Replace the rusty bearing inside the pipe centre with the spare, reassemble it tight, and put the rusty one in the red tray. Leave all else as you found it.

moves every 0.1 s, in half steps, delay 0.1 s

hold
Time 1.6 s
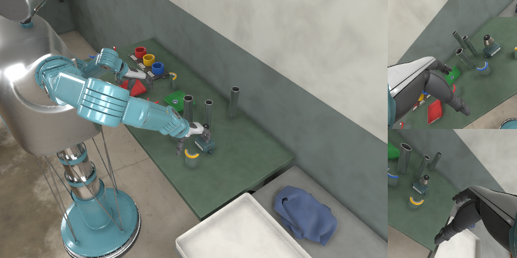C546 R501711435500600500581500558096t515488623i521606624m504606625e452613378 L443715513500600500419500442096t515512623i521394624m504394625e374707536

hold
Re498498504 Le504506500
hold
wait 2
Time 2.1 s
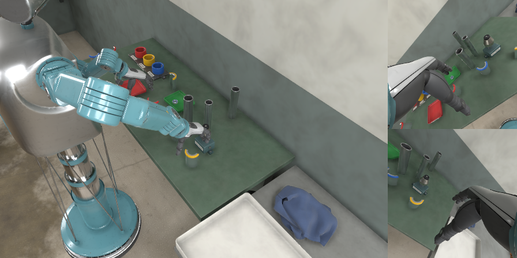C546 R501711435500600500582500558096t515488623i521606624m504606625e451613379 L443715513500600500419500442096t515512623i521394624m504394625e375707536

hold
hold
B501496497
B503485491
B505472483
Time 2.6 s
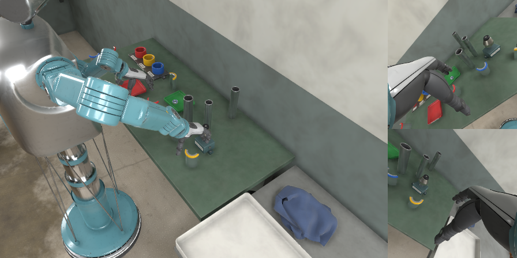C546 R501711433500600500582500557096t515488623i521606624m504606625e451612378 L444715513500600500418500443096t515512623i521394624m504394625e375707536

B507460475
B509450468
B510444464
B510441463
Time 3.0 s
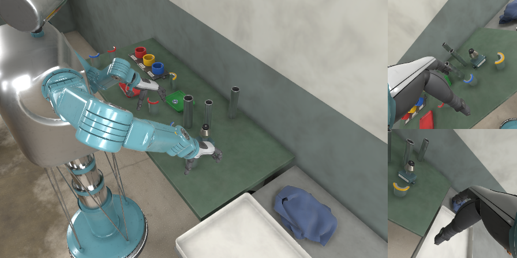C546 R511711408500600500586500550096t515488623i521606624m504606625e456612360 L461715492500600500414500450096t515512623i521394624m504394625e391707523

B510440463
B509443464
B508449468
B507458473
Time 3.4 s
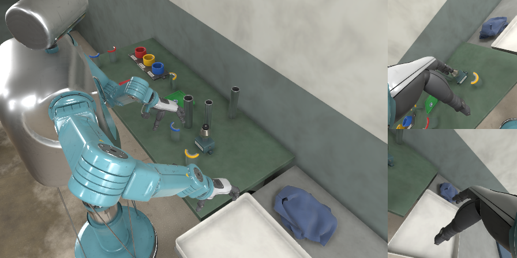C546 R522712369500600500592500539096t515488623i521606624m504606625e461612325 L482715458500600500408500461096t515512623i521394624m504394625e419707495

B506470480
B504482488
hold
hold
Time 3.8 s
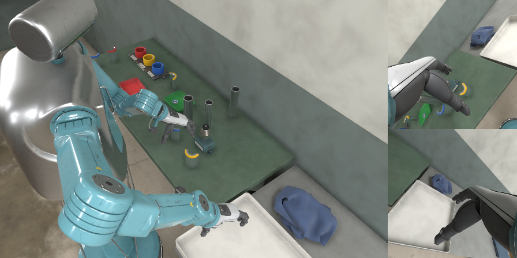C546 R524712356500600500593500536096t515488623i521606624m504606625e461612315 L488715447500600500407500464096t515512623i521394624m504394625e427707486

B500500500
hold
Li501500500
Li502500500m501500500
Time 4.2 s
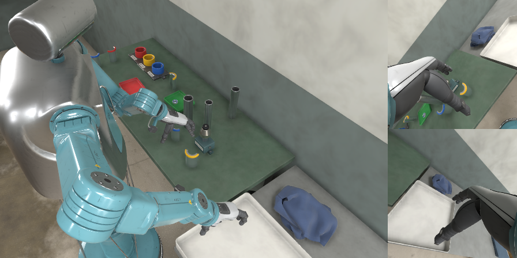C546 R523711357500600500593500536096t515488623i521606624m504606625e461612315 L488715448500600500407500464096t515512623i521394624m504394625e427707487

Lm502500500
hold
Li501500500
hold
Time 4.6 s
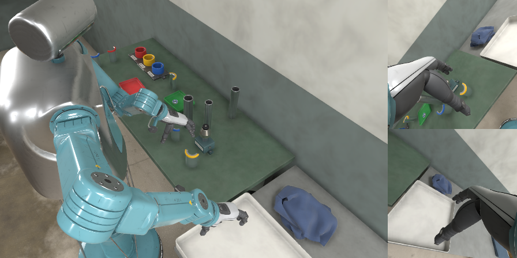C546 R523711357500600500593500536096t515488623i521606624m504606625e461612315 L488715448500600500407500464096t515512623i523394624m506394625e427707487

hold
hold
E510500
E534500
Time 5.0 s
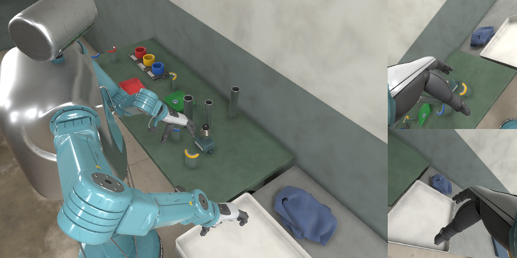C546 R523711357500600500593500536096t515488623i521606624m504606625e461612315 L488715447500600500407500464096t515512623i524395624m506394625e427707487

E566499
E598499
E624499
E640499
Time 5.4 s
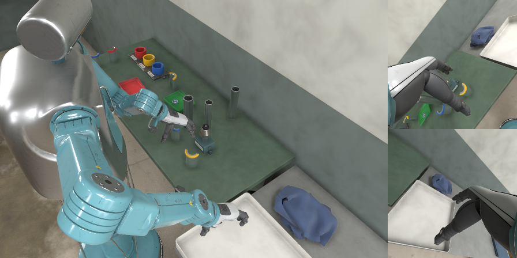C546 R523711356500600500593500536096t515488623i521606624m504606625e461612315 L488715447500600500407500464096t515512623i524395624m506394625e427707487

E644499
E636499
E615499
E585500
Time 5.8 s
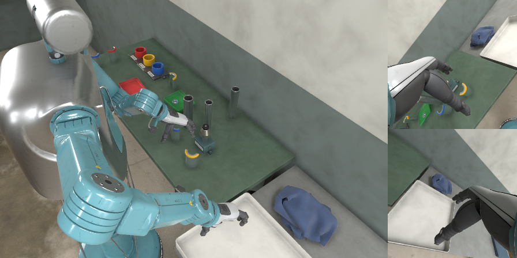C546 R523711356500600500593500536096t515488623i521606624m504606625e461612315 L488715447500600500407500464096t515512623i524395624m506394625e427707487

E549500
hold
hold
hold
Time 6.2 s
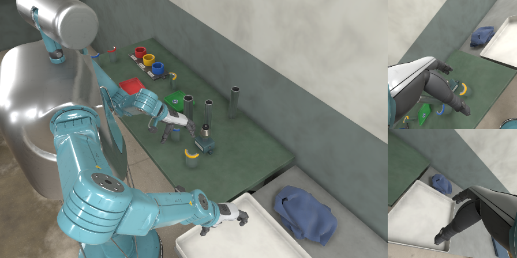C546 R523711356500600500593500536096t515488623i521606624m504606625e461612315 L488715447500600500407500464096t515512623i524395624m506394625e427707487

hold
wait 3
L508506509501504501500
L525516528505510503500e512494535
L548526557508518503500e520486568
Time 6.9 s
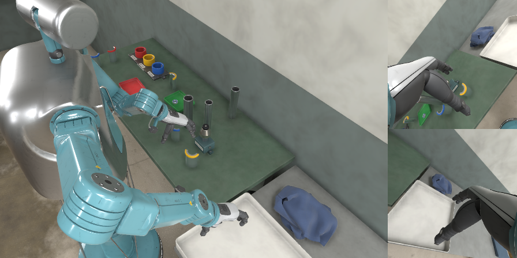C546 R523711356500600500593500536096t515488623i521606624m504606625e461612315 L488716448500600500406500465096t515512623i524395624m506394625e427707487

L566528586507524505500e524474593
L576520612505524506500e523462610
L579504628500520503500e520450619
L574484635494516500500e513442614
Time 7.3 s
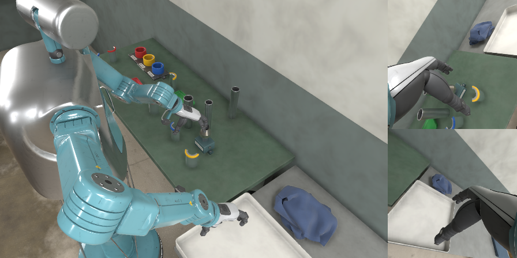C546 R524711357500600500593500536096t515488623i521606624m504606625e461612315 L501721465496600506402498480096t515512623i524395624m506394625e432702505

L564466625492510497500e506442599
L548460602491506492500e498452576
L529468565492504494500e496468549
L513484529
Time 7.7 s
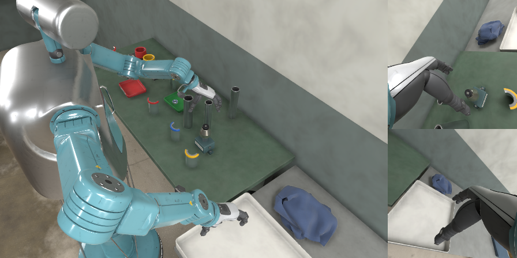C546 R524711357500600500593500536096t515488623i521606624m504606625e461612315 L516715493499600501401499489096t515512623i524395624m506394625e434689528

L504494507
hold
hold
L499516499t500499500i500503501m500501500
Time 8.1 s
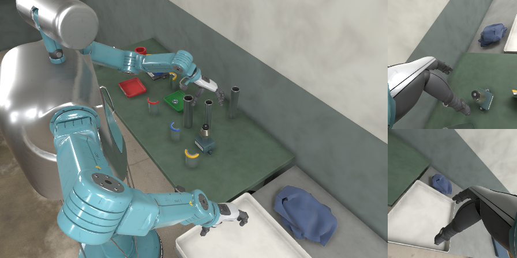C546 R523711356500600500593500536096t515488623i521606624m504606625e461612315 L517713495500600500401500490096t515512623i524395624m506394625e434688529

L500532500t500494501i500510501m500507500
L500546500t500489501i500514501m500512500
L500552500t500485501i500512500m500512500
L500548500t500487500i500510500m500512500
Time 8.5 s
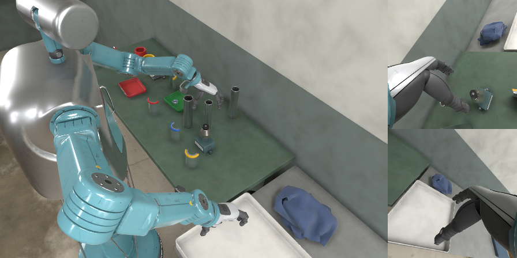C546 R523711356500600500593500536096t515488623i521606624m504606625e461612315 L517719495500600500401500490089t515506624i524404626m506400625e432690528

L500538500t500488500i500511500m500512500
L500526500t500488500i500511500m500512500
L500520500t500494500i500504500m500510500
L500514500t500496500i500504500m500505500
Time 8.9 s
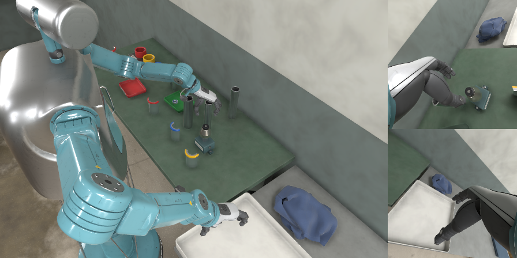C546 R523711356500600500593500536096t515488623i521606624m504606625e461612315 L517727495500600500401500490059t515491624i524418626m506415625e430693527

L500508500t500501500i500501500m501500500
Lt500491499i500506499m500504499
Lt500499500i500501500m500501500
Lt500494500i500503500m500504500
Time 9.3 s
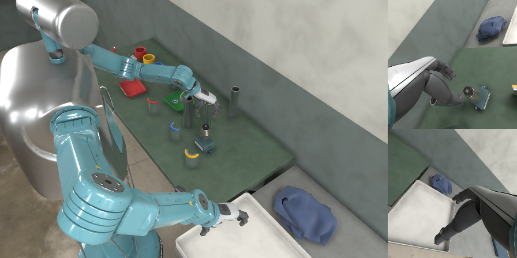C546 R523711356500600500593500536096t515488623i521606624m504606625e461612315 L517729495500600500401500490050t515486624i524422625m506420625e429694527

Lt500502500i500498500m500499500
L500500500500502500500
L500506500500514500500m500499500
L501514501500528500500
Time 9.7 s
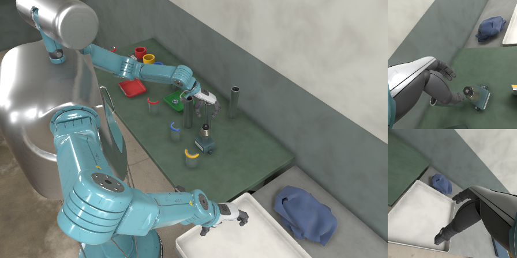C546 R523711356500600500593500536096t515488623i521606624m504606625e461612315 L517730495500600500400500494048t515485624i524422625m506422625e429694527

L503520503500538500500
L501524504500540500500
L500528503499538499500
L500530500499538499500
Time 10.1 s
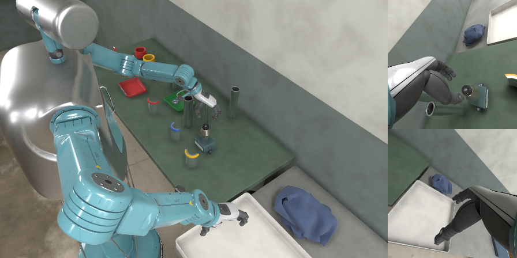C546 R523711356500600500593500536096t515488623i521606624m504606625e461612315 L517735495500600500402500522048t515485624i524422625m506422625e428692531

L500532500500540500500
L500530500500540500500
L500528500500540500500
L500526500500538500500
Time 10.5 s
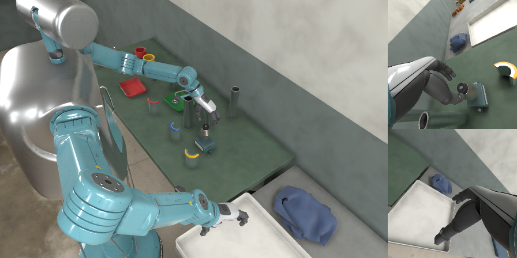C546 R523711356500600500593500536096t515488623i521606624m504606625e461612315 L517741495500600500411500546048t515485624i524422625m506422625e428691532

L501522499500536500500
L500518500500534500500
L500512500500524500500
L500508500
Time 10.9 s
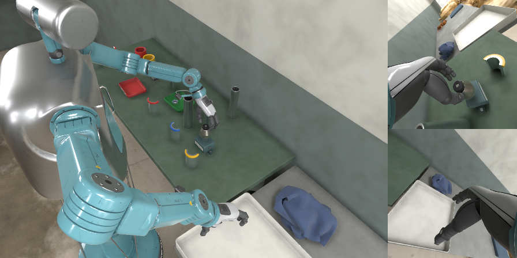C546 R524711356500600500593500536096t515488623i521606624m504606625e461612315 L517745495500600500426500567048t515485624i524422625m506422625e432689530

L500504500500504500500
hold
hold
L499504501t500497500i500503500m500503500
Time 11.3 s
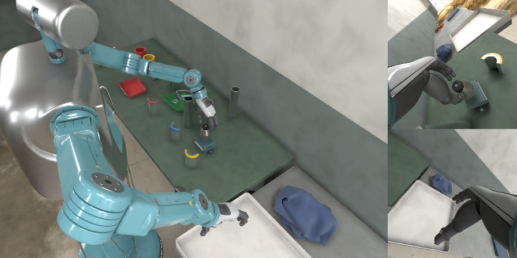C546 R523711356500600500593500536096t515488623i521606624m504606625e461612315 L517746495500600500428500570048t515485624i524422625m506422625e433689529

L499508501t500495500i500505500m500505500
L499508501
Lt500496500i500505500m500505500
Lt500496500i500504500m500505500
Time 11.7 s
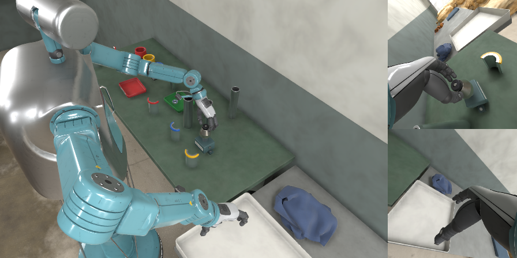C546 R523711356500600500593500536096t515488623i521606624m504606625e461612315 L517747495500600500428500570039t515481624i524426625m506426625e432689529

Li500504500m500505500
Lt500497500i500504500m500505500
Lt500497500i500504500m500505500
Lt500496500i500504500m500505500
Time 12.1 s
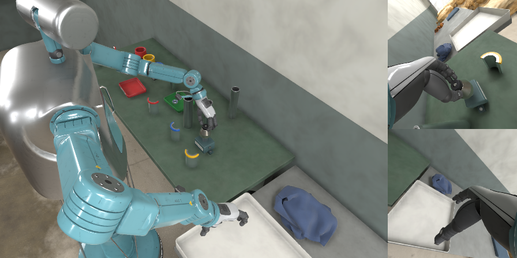C546 R523711356500600500593500536096t515488623i521606624m504606625e461612315 L517747495500600500428500570030t516477624i524431625m506432625e432689529

Li500504500m500502500
Lt499496500i500504500m500499500
Lt499500500i500499500m500501500
Lt500492498i499503499m500506498
L501500501500494500500t501485496i499507498m500509497
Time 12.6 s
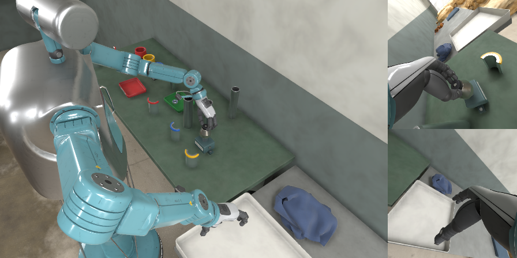C546 R523711356500600500593500536096t515488623i521606624m504606625e461612315 L517747495500600500428500569026t515475624i524434626m506434626e433689529

L501502501500468500500t501485496i499508498m500509497
L499502501501442499500t501484496i499508498m500510497
L499500501501428499500t502483496i499508498
L501502501500424500500t505481494i498509497m499512495
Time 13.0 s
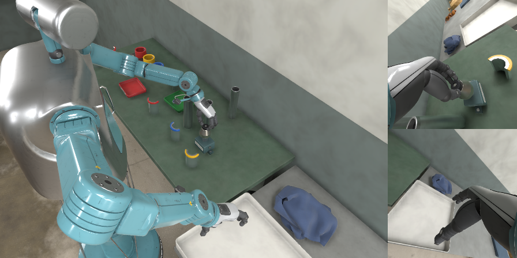C546 R523711356500600500593500536096t515488623i521606624m504606625e461612315 L517747495500600500412500547022t512472624i524436625m507434626e429691530

L501502501499422501500t508479494i498510497m499514494
L500500503500426500500t508478493
L500500503500450500500e499516474
L500500500500476500500
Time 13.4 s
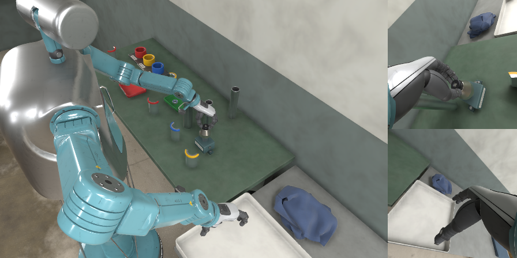C546 R524711356500600500593500536096t515488623i521606624m504606625e461612315 L517747495500600500400500495022t515473624i524436625m507435626e425698525

Lt504481494i498509497m499512495
Lt503485496i498507498m499510496
hold
Lm499509496
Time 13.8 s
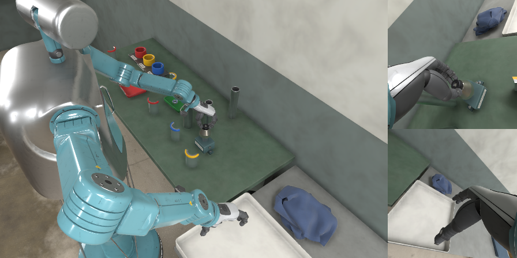C546 R523711357500600500593500536096t515488623i521606624m504606625e461612315 L517747495500600500401500490022t516473624i524435625m506435626e426699523

hold
hold
hold
L500500500500496500500t501489497i499506498m500506497
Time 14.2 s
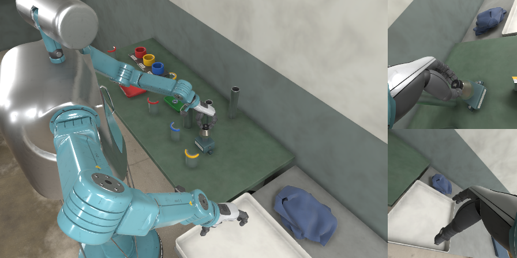C546 R523711356500600500593500536096t515488623i521606624m504606625e461612315 L517747495500600500401500490022t516473624i523435625m505436625e426699523

Lt500496499i500502499m500502499
Lt500501500i500499500m500499500
L499500499500502500500t500501500i500499500m500498500
L495498491t500502500i500498500m500498500
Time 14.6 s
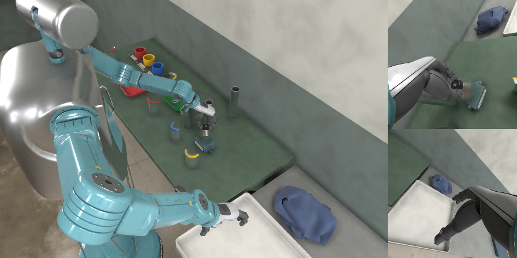C546 R523711356500600500593500536096t515488623i521606624m504606625e461612315 L517747495500600500401500488025t516474624i524433625m505434625e426699523

L491498487t500502500i500498500m500497500
L486500494t500505500i500495500m500494500
L484500509i500494500m501495499
L484500530t499503500
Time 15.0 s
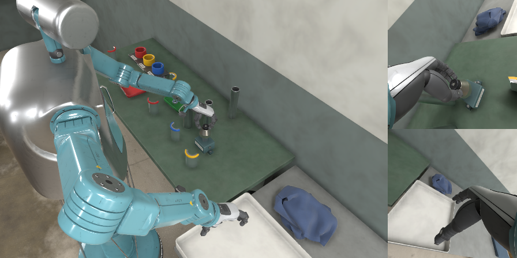C546 R524712356500600500593500536096t515488623i521606624m504606625e461612315 L515747494501600500401501489037t516478624i524427626m506425626e424700524

L492502548
L518502538m501501500
L540500512i499504499m500501500
L537498478i500502500
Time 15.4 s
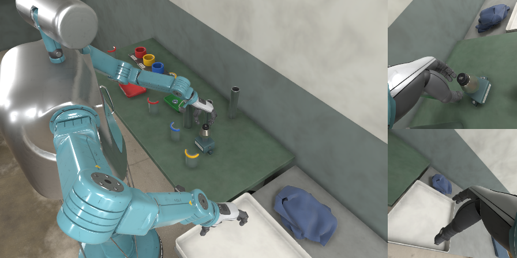C546 R523711357500600500593500536096t515488623i521606624m504606625e461612315 L516747501500600500401500489039t515479624i524425625m507426625e423698526

L517500458m500501500
L506500452
L503498449
L482500459t505494500
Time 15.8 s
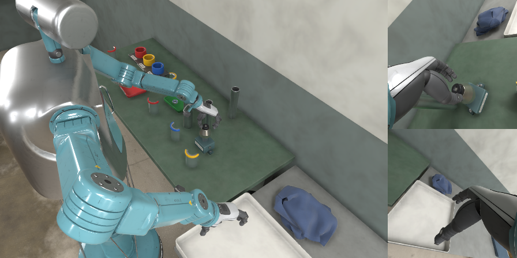C546 R523711357500600500593500536096t515488623i521606624m504606625e461612315 L520747493500600500401500489042t513484624i524427625m507427625e428698521

L461500481
L464500516t501499500e471504528
L482500546
L491502559t499500500
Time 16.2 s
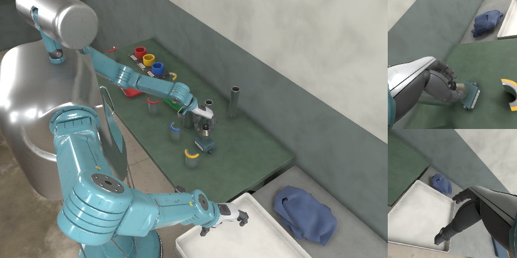C546 R523711356500600500593500536096t515488623i521606624m504606625e461612315 L514746491501600500401501489039t516479624i524427625m507423626e425700522

L495502558m499506499
L518502538i499504500
L539500511i499505499m500501500
L537500478i500501500
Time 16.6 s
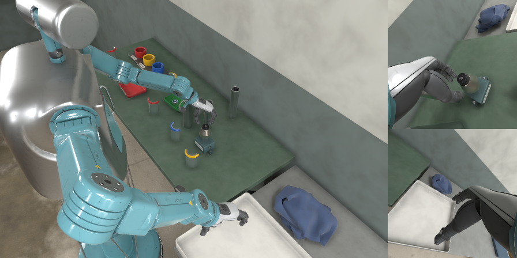C546 R523711357500600500593500536096t515488623i521606624m504606625e461612315 L516747501500600500401500489037t515479624i524427626m506428625e423698527

L517500458
L506500452
L503498449t504497500
L484498461t505494500
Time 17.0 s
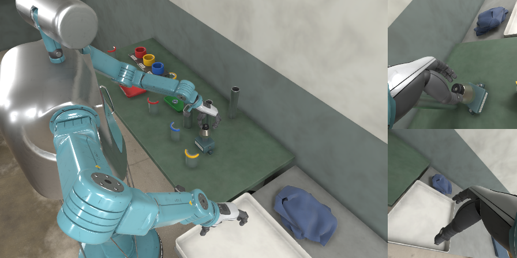C546 R523711357500600500593500536096t515488623i521606624m504606625e461612315 L519747493500600500401500489041t513484625i524427625m507428625e428698521

L461500481
L464502514t500499500
L480500544
L491502562
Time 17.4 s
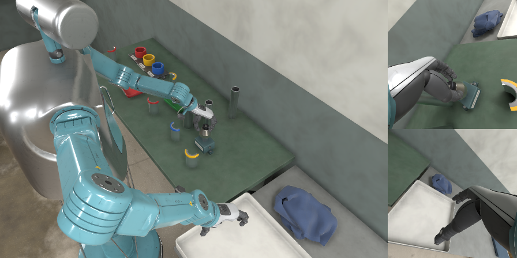C546 R523711356500600500593500535096t515488623i521606624m504606625e461612315 L514746493501600500401501489039t515479624i524427626m507422626e424700523

L495502561m499506499
L518502538501500501500e513484515
L541500509i499505499
L537498478i500501500
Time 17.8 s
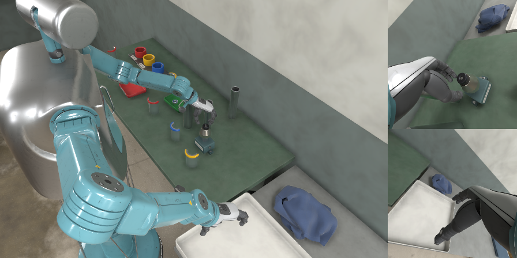C546 R523711357500600500593500536096t515488623i521606624m504606625e461612315 L516746501500600500401500489036t515479624i524427626m507428625e423698527

L518500460m500499500
L506500452
L502498448t505497500
L482498459
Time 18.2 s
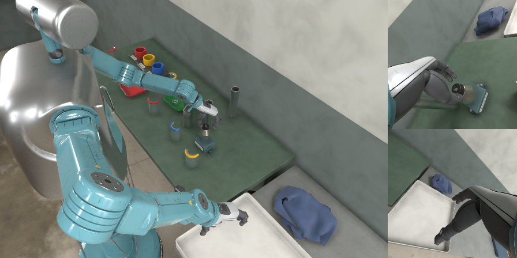C546 R523711357500600500593500536096t515488623i521606624m504606625e461612315 L519746493500600500401500489042t512484625i524427626m507427625e429698522

L461500481t503496500
L465502515t500499500
L482500546
L491502559
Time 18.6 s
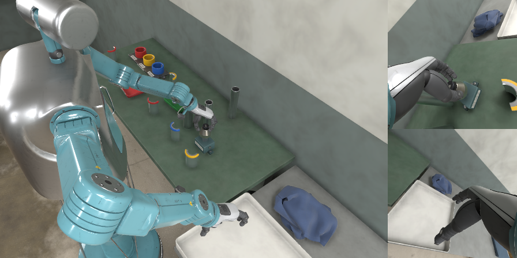C546 R523711356500600500593500536096t515488623i521606624m504606625e461612315 L514746491501600500401501490039t516479625i524427626m507423626e425700522

L495502558m499506499
L516502539
L539500511i499505499m500501500
L537500478i499501500
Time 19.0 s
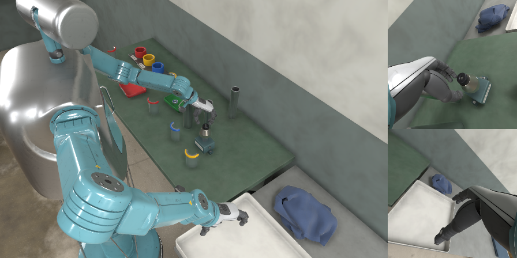C546 R523711357500600500593500536096t515488623i521606624m504606625e461612315 L516746501500600500401500489037t515479625i524427626m506427625e423698527

L519500459
L507498451
L503498449e514502480
L482500459t505494500
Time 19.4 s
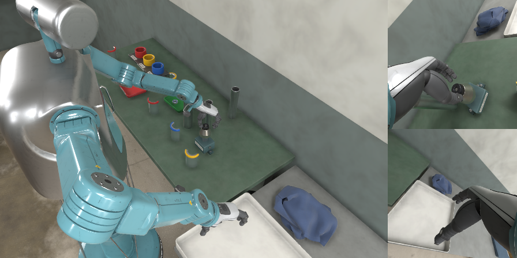C546 R523711357500600500593500536096t515488623i521606624m504606625e461612315 L519746493500600500401500489041t513484625i523427626m507427625e428698521

L461500481
L464500516t500499500
L482500546
L491502562
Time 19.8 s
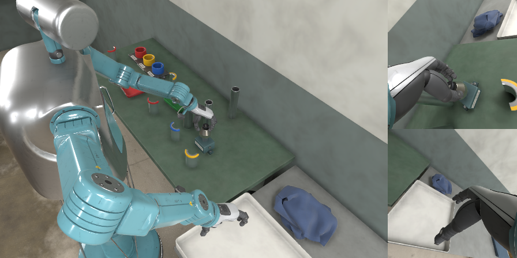C546 R523711356500600500593500535096t515488623i521606624m504606625e461612315 L514746493501600500401501489039t515479625i523427626m507422626e424700524

L494502556m499506499
L516502536
L541500509i500505499m500501500
L538498480i500501500
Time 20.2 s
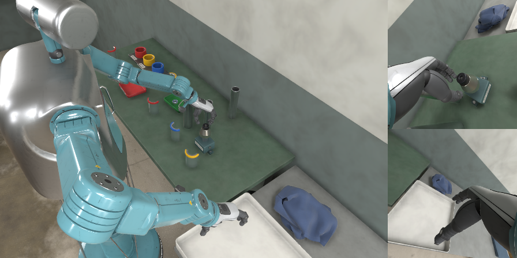C546 R523711357500600500593500536096t515488623i521606624m504606625e461612315 L516746501500600500401500489036t515479625i523427626m506428625e423698527

L518500460m500499500
L506500452
L502498448t505497500
L482500459
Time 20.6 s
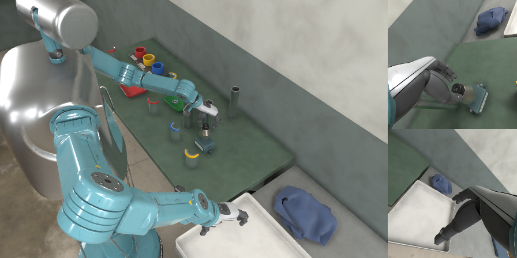C546 R523711357500600500593500536096t515488623i521606624m504606625e461612315 L520746492500600500401500489040t514482625i524427626m506427626e429698520

L461500481t503496500
L465500515t500499500
L482500546
L490502560e484486539
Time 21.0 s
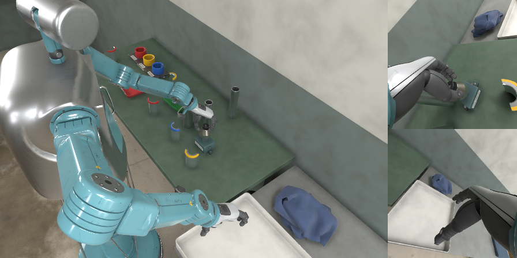C546 R523711356500600500593500536096t515488623i521606624m504606625e461612315 L514746491501600500401501490039t516479625i524427626m507423626e425700522

L495502558m499506499
L518502538i499505499
L541500509m500501500
L537500478
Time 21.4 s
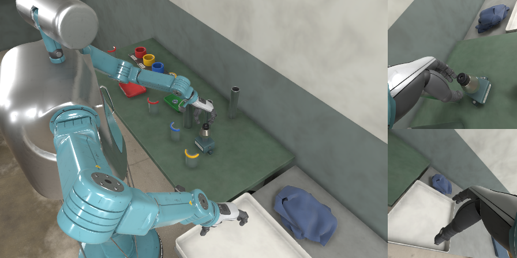C546 R523711357500600500593500536096t515488623i521606624m504606625e461612315 L517746501500600500401500489036t515479625i524428625m506428625e426697526

L518500460i500499500
L506500452i500499500
L502498448
L482500459t505494499
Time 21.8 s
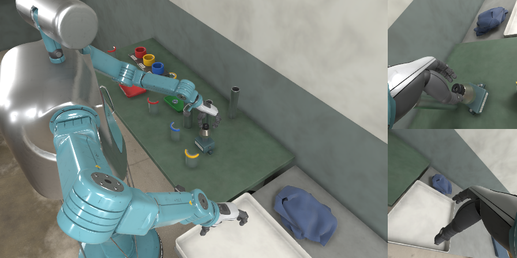C546 R523711357500600500593500536096t515488623i521606624m504606625e461612315 L520746493500600500401500489042t512484625i524427625m506428626e429698522

L461500481
L464500516t501499500
L482500543
L495502537t499501500
